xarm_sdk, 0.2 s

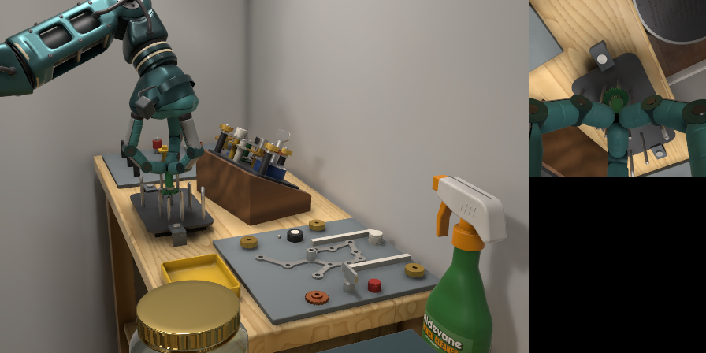R 376 81 97, 0 0 -100, -62 79 0, 6, tips 0 -13 136, 9 5 136, -10 5 136. Base. Camera 290 -766 379, 25 91 -32, 96 -27 1
arm.set_servo_cartesian([375.7, 81.1, 97.2, 179.9, 0.3, -141.8])
arm.set_gripper_position(36)
arm.move_thumb(0.0, -12.6, 136.0)
arm.move_index(9.2, 5.3, 136.3)
arm.move_middle(-9.5, 5.5, 136.3)
base.move(0.0, 0.0, 0.0)

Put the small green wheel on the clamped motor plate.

arm.set_servo_cartesian([373.5, 81.4, 93.2, 180.2, -0.4, -141.8])
arm.set_gripper_position(0)
arm.move_thumb(0.0, -6.7, 132.0)
arm.move_index(2.3, 0.3, 131.2)
arm.move_middle(-2.5, -0.5, 130.3)
